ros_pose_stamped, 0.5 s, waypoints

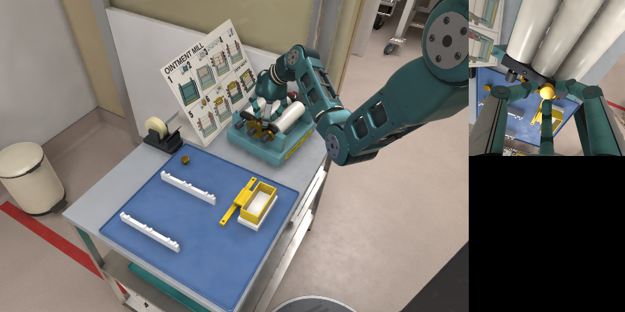R 559 8 159, 4 8 -100, -87 -48 -7, 35, tips 0 -26 153, 22 13 152, -22 13 153. Base. Camera -151 412 825, 64 -27 -72, -39 -92 0
pose: {position: {x: 0.5592, y: 0.0077, z: 0.1591}, orientation: {x: -0.861, y: 0.506, z: 0.003, w: 0.043}}
gripper: {position: 0.0348}
thumb: {thumb_x: 0.0000, thumb_y: -0.0257, thumb_z: 0.1528}
index: {index_x: 0.0222, index_y: 0.0128, index_z: 0.1519}
middle: {middle_x: -0.0224, middle_y: 0.0129, middle_z: 0.1526}
base: {forward: 0.0000, left: 0.0000, turn_left: 0.000}

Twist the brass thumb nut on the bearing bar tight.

pose: {position: {x: 0.5606, y: 0.0070, z: 0.1592}, orientation: {x: -0.999, y: -0.021, z: -0.019, w: 0.040}}
gripper: {position: 0.0289}
thumb: {thumb_x: 0.0000, thumb_y: -0.0198, thumb_z: 0.1529}
index: {index_x: 0.0192, index_y: 0.0108, index_z: 0.1529}
middle: {middle_x: -0.0174, middle_y: 0.0099, middle_z: 0.1526}
